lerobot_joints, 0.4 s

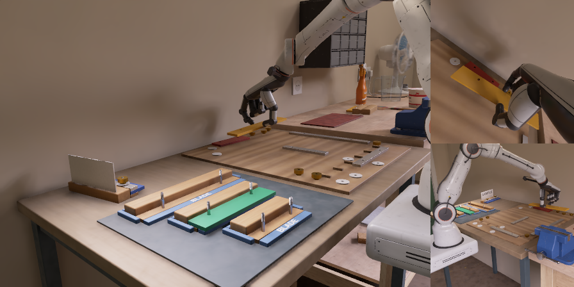R joints 22 23 93 18 36 -51, 730 -193 59, -1 0 -100, 100 0 -1, 23, tips 24 36 155, 24 96 156, 9 64 89, -15 60 80, -31 59 72. Torso joints 435. Camera -38 858 317, 67 -71 -24, -73 -68 -4
{"j1.pos": 22.4, "j2.pos": 22.9, "j3.pos": 93.4, "j4.pos": 17.7, "j5.pos": 35.8, "j6.pos": -50.9, "grip.pos": 17, "thumb_x.pos": 24.3, "thumb_y.pos": 36.3, "thumb_z.pos": 155.4, "index_x.pos": 24.1, "index_y.pos": 96.4, "index_z.pos": 156.2, "middle_x.pos": 9.3, "middle_y.pos": 64.0, "middle_z.pos": 89.0, "ring_x.pos": -14.6, "ring_y.pos": 60.4, "ring_z.pos": 79.6, "little_x.pos": -31.1, "little_y.pos": 59.0, "little_z.pos": 72.1, "t1.pos": 434.8}

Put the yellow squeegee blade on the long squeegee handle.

{"j1.pos": 20.5, "j2.pos": 16.8, "j3.pos": 93.4, "j4.pos": 11.3, "j5.pos": 41.4, "j6.pos": -45.3, "grip.pos": 6, "thumb_x.pos": 25.9, "thumb_y.pos": 54.3, "thumb_z.pos": 148.6, "index_x.pos": 26.8, "index_y.pos": 79.8, "index_z.pos": 149.2, "middle_x.pos": 9.2, "middle_y.pos": 63.9, "middle_z.pos": 88.7, "ring_x.pos": -15.0, "ring_y.pos": 61.1, "ring_z.pos": 79.3, "little_x.pos": -30.1, "little_y.pos": 58.3, "little_z.pos": 72.8, "t1.pos": 434.8}
